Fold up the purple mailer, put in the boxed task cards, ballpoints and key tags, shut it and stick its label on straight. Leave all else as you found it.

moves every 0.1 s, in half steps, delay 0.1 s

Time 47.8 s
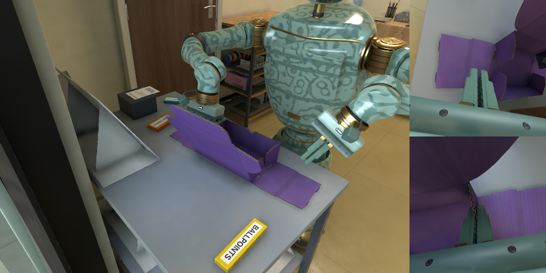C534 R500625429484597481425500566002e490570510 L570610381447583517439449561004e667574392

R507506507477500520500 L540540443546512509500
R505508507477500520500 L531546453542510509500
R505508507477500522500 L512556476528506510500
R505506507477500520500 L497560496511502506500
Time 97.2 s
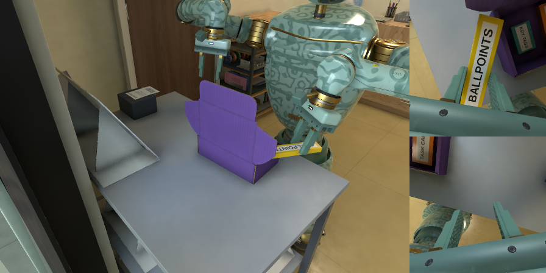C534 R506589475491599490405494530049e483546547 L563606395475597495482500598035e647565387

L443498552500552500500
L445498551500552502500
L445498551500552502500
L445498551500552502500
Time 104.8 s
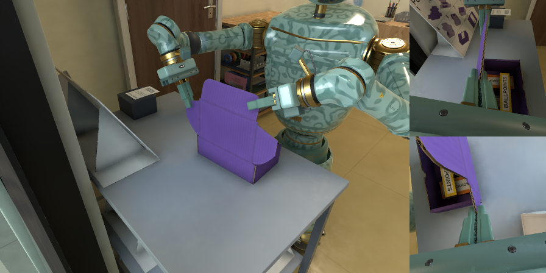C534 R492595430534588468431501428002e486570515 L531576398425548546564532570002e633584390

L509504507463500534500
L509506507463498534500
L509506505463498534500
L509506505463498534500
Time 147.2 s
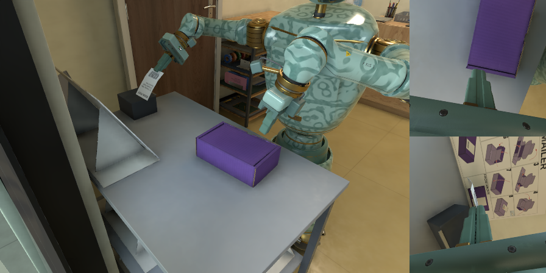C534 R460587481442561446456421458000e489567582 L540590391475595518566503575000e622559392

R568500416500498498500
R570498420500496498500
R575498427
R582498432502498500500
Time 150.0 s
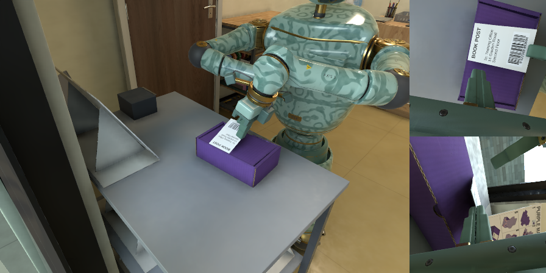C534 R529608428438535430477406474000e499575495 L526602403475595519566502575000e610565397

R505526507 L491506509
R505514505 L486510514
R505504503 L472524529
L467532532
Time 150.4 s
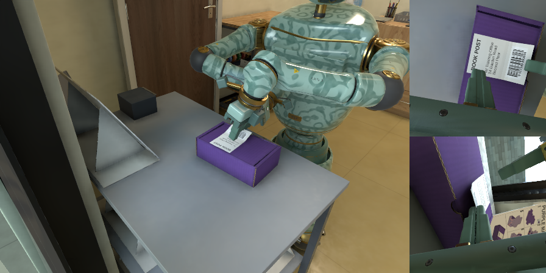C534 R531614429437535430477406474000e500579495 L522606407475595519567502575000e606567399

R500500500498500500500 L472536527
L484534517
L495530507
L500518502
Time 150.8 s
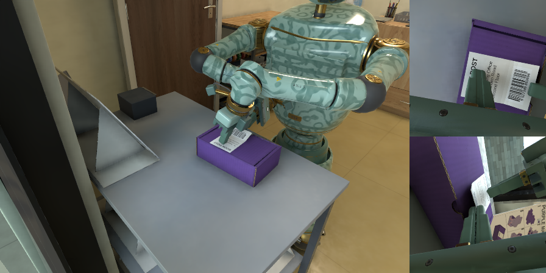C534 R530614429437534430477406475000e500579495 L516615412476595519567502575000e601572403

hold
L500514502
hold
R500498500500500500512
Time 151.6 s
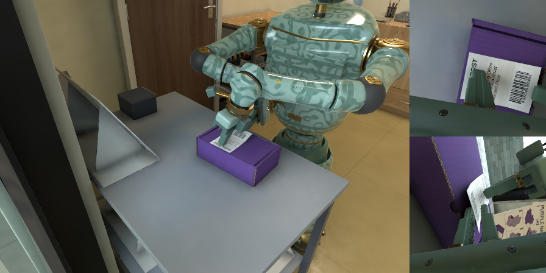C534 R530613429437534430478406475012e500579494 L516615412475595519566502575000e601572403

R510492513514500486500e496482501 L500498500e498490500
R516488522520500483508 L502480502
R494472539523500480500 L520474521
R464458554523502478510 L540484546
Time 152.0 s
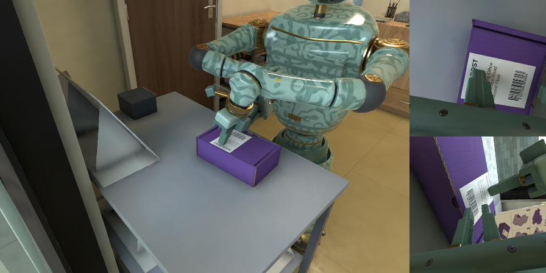C534 R533611433442550436467413463020e497574497 L516612413475595519566502575000e602569402

R453462550518512471500 L535502541
R454472532509524466510 L517516520
R454476519506532465500 L507524505
R452476518506534463510 L502522500
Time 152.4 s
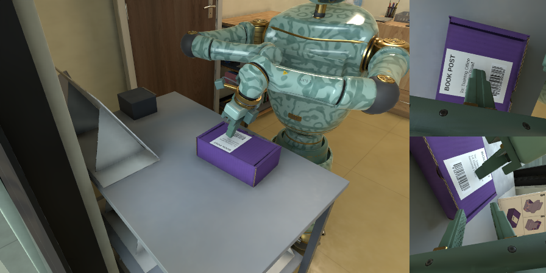C534 R524604442448567446447426459040e490568507 L522613420475595519566503575000e606570399

R453474520504532463500 L500512500
R451474520504532463510
R450476516504534463500 L500494500
R450476516505534465510 L502478502
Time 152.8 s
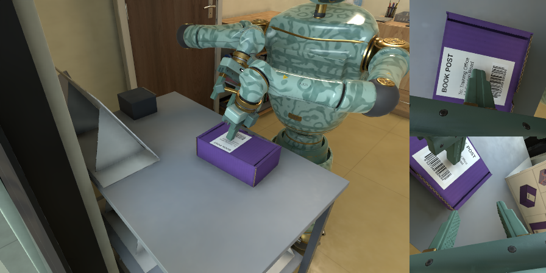C534 R512598446460584463417450476060e485562519 L522615420475595519566502575000e606571399

R452474518505532465500 L520472521
R454474519505530465500 L542484546
R470482513502520477500 L537504541
R489494506501508492500 L517518518
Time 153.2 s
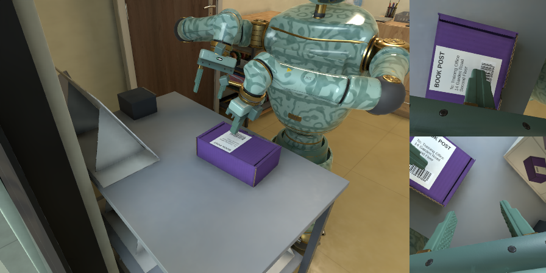C534 R502592450476594474403474496070e483559527 L527612426475595519566503575000e610569397

L505524505
L500522502
L500512502
hold
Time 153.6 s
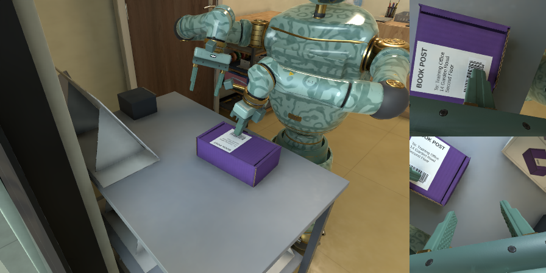C534 R501592450477594474403476498070e483559527 L528616427475595519566502575000e611572397

hold
hold
L503468495
L510430486500500498518
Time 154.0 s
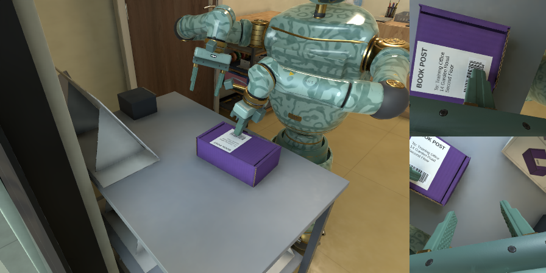C534 R501592450477594474403476497070e483559527 L528616427475595519566502575000e611572397

L525420468
L541436451500500500526
L549448439
L552454435500500500517
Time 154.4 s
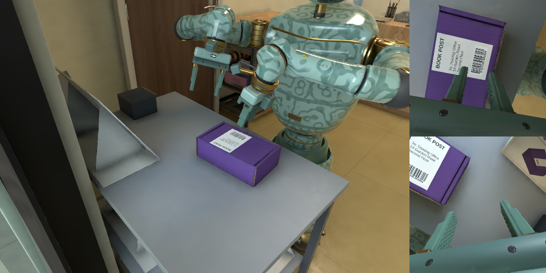C534 R501592450477594474403476497070e483559527 L533601420475595519566502575036e616563394

L552454435
L552454435500500498518
L552456433
L549460439
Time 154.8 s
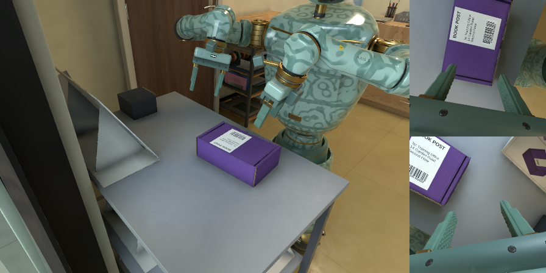C534 R501592450477594474403476497070e483559527 L545591405475595519566502575071e628558390

L530474463
hold
hold
hold
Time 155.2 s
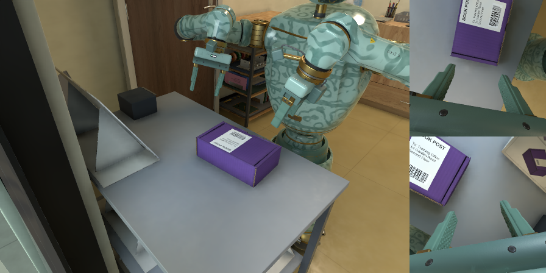C534 R501592450477594474403476497070e483559527 L552585397476595519566502575071e633556389

hold
hold
hold
hold
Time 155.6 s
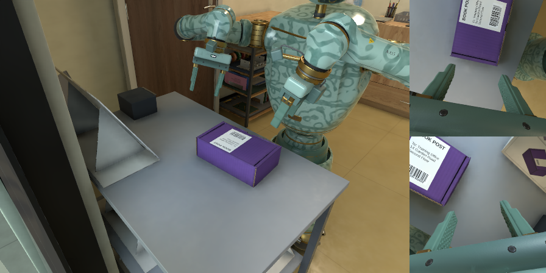C534 R501592450477594474403476497070e483559527 L552585397476595519566502575071e633556389

hold
hold
hold
hold
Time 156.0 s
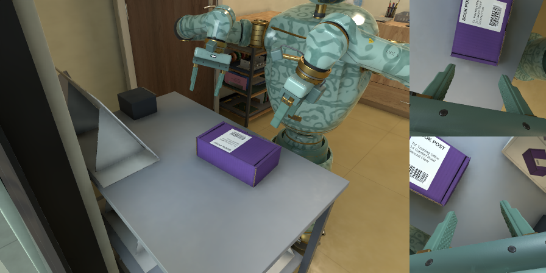C534 R501592450477594474403476497070e483559527 L552585397476595519566502575071e633556389

done
